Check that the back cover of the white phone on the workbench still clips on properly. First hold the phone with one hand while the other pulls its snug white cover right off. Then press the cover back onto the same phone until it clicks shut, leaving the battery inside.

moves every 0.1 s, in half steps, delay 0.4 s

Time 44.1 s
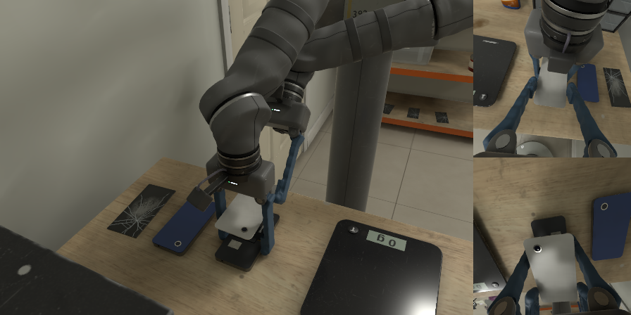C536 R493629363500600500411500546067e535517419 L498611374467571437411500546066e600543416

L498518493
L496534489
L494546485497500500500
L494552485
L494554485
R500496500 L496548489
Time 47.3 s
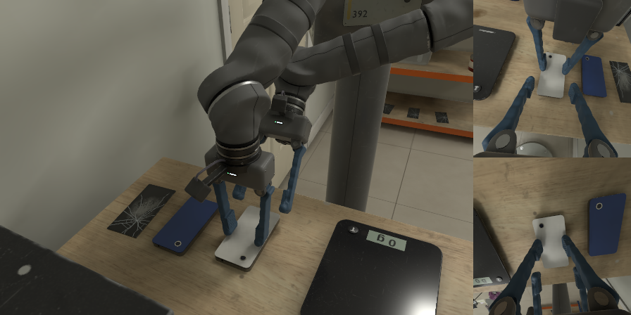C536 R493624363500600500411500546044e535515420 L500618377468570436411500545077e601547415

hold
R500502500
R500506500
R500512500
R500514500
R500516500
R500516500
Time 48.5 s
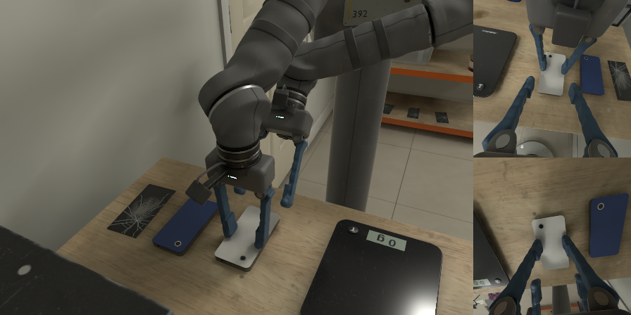C536 R493626363500600499411500546044e535516420 L500617378468570436411500545077e601546415

R500502497
R498502499
hold
hold
hold
hold
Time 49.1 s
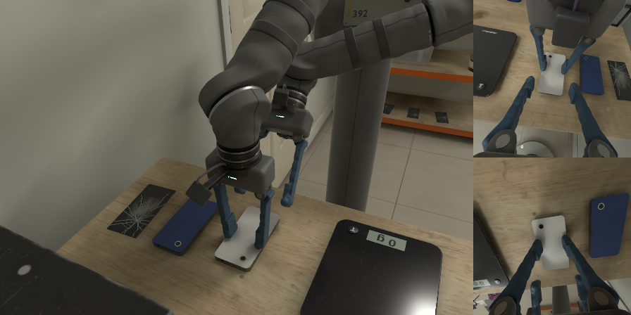C536 R493626363500600500411500546044e535516420 L500618378468570436411500545077e601546415

R502502501 L502500501500500500503
R500494503 L505496506
R500480503 L512488514
R498458506 L522478527
R498434509500500500536 L535466540
R495412516 L547456554
R494396521 L555448563
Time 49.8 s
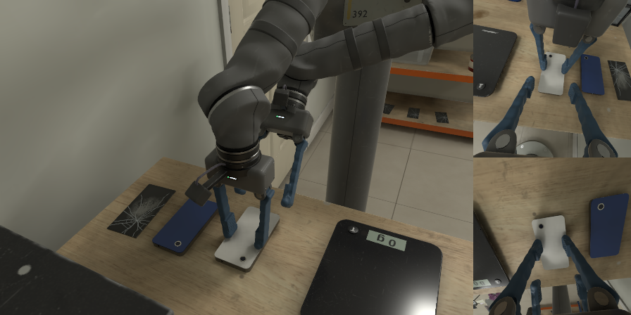C536 R493625363500600500411500546044e535516420 L501617379468570436411500545080e601545415

R493390525 L559446568
R492392527e506432538 L557448567
R492408524 L550456556
R493428520 L539466545e515440507
R495456514 L526478528e507452508
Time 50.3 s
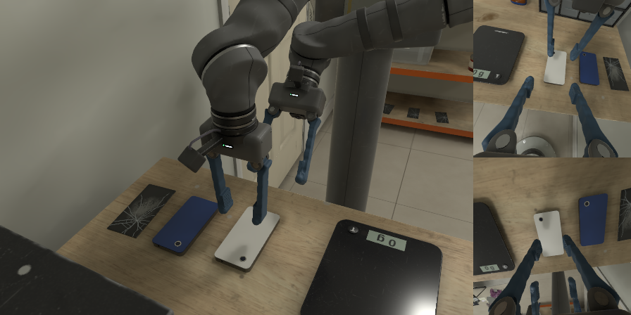C536 R492609366500600499411500546070e538505425 L510609389467569436411500545080e608535413

hold
hold
hold
hold
hold
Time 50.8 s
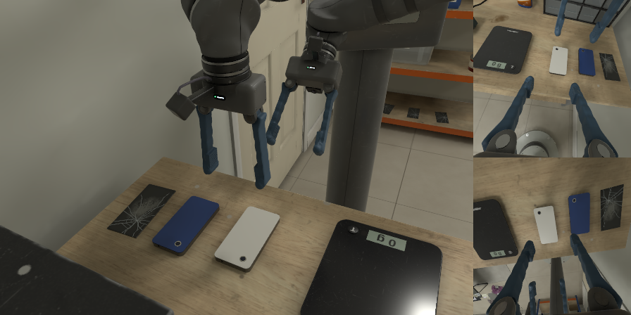C536 R491595370500600499411500546080e539497430 L517602397467569436411500545080e611525413

hold
hold
hold
hold
hold
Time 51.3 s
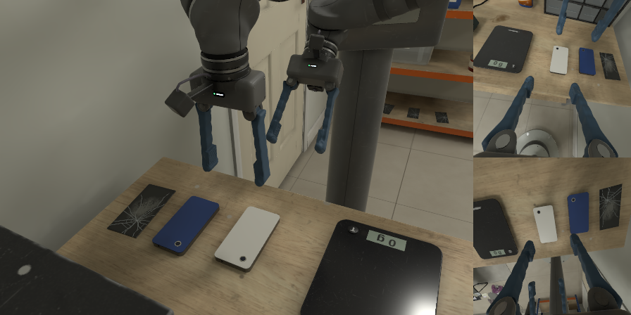C536 R490595370500600500411500546080e539497430 L517602397468570436411500545080e611525414

hold
hold
hold
hold
hold
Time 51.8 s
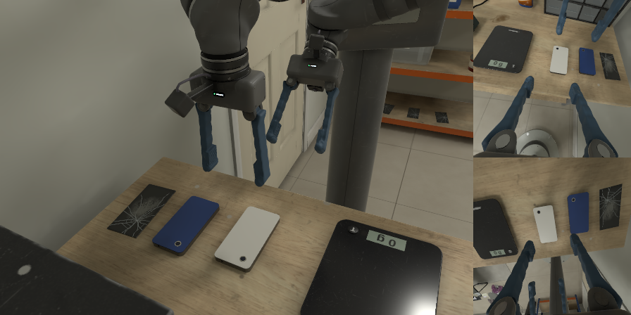C536 R491595370500600500411500546080e539497430 L517602397468570436411500545080e611525414

done
